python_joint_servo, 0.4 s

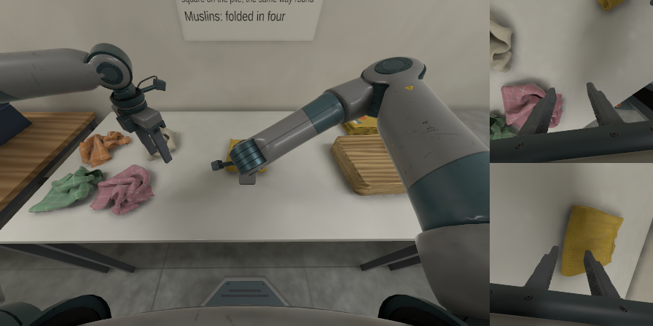R joints 97 13 -111 127 -128 87 30, 547 -7 77, 57 0 -82, 82 0 57, 48. L joints 109 54 -101 121 101 -88 35, 508 274 188, 0 0 -100, -51 -86 0, 58. Torso joints 654. Base. Head 0 49. Camera 134 2 576, 66 0 -75, 0 -100 0
right.servo_j([1.694, 0.234, -1.945, 2.221, -2.242, 1.510, 0.532])
right.gripper.move(0.048)
left.servo_j([1.897, 0.941, -1.760, 2.109, 1.769, -1.536, 0.614])
left.gripper.move(0.058)
torso.move(0.654)
base.move(0.000, 0.000, 0.000)
head.move(-0.001, 0.850)

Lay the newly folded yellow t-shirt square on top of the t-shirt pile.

right.servo_j([1.681, 0.234, -1.955, 2.212, -2.259, 1.506, 0.531])
left.servo_j([1.896, 0.941, -1.760, 2.110, 1.768, -1.536, 0.614])
head.move(-0.001, 0.848)
